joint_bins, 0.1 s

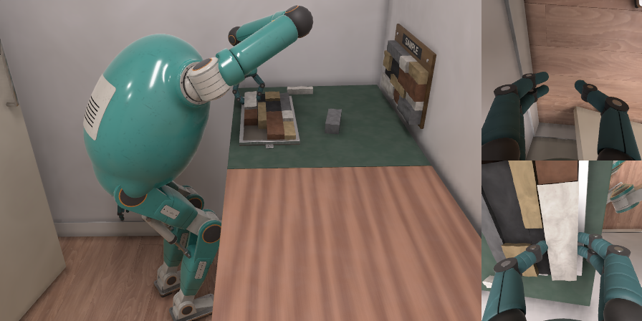R joints 143 37 -92 121 101 -78 -40, 361 16 843, 13 -9 -99, -86 49 -16, 41, tips 0 -29 145, 12 29 146, -12 29 146. L joints 24 -9 120 54 18 -45 -63, -118 397 248, -3 7 -100, -48 -88 -5, 40, tips 0 29 146, 12 -28 147, -12 -28 147. Torso joints 331. Base. Camera -418 -1427 1484, 39 78 -49, 88 -47 -3

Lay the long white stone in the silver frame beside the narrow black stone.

128 128 128 128 128 128 128 89 128 127 128 128 130 128 128 130 128 128 128 128 128 128 128 128 81 128 128 128 128 128 128 128 128 128 128 128 128 128
